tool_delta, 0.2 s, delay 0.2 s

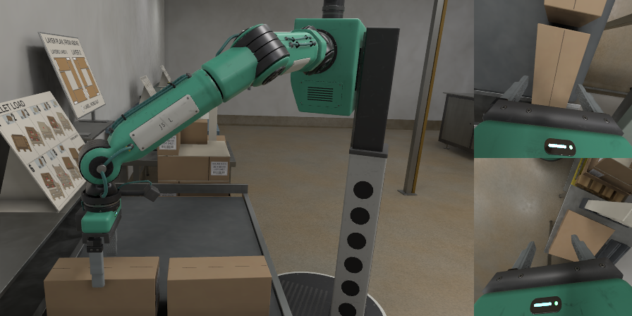R 38 154 2014, -2 100 1, -80 -1 -60, 75. L -240 400 660, 0 100 0, 10 0 -100, 99. Base. Camera 1267, 1 26 97, 100 -4 0

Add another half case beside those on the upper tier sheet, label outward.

R500500500500500500500 L500500527500500500500 B500500500
